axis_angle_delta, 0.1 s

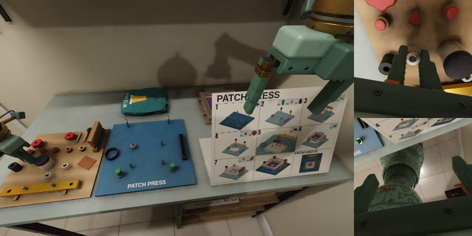R 375 -186 325, 0 -1 -100, 1 -100 1, 110. L 412 526 40, 0 0 -100, -25 -97 0, 19. Base. Camera 175 2 490, 71 1 -71, 2 -100 0

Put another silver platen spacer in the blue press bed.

right position: 0.0 0.0 0.0
left position: 0.2 -1.1 3.8; rotation: 0.22 0.97 0.05 0.1; gripper: 1.3
base: 0.0 0.0 0.0
